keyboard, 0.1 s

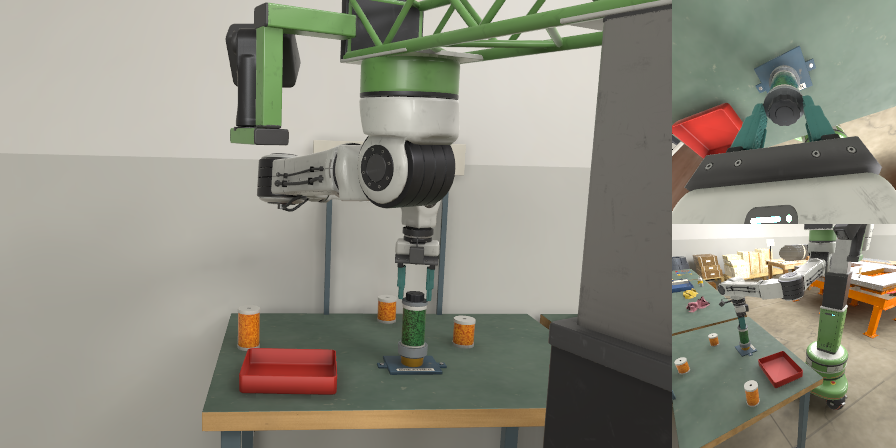R 190 352 1337, 0 100 0, 99 0 -16, 52. Base. Camera 1376, 0 15 99, 100 -3 0

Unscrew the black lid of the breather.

> e4 x40
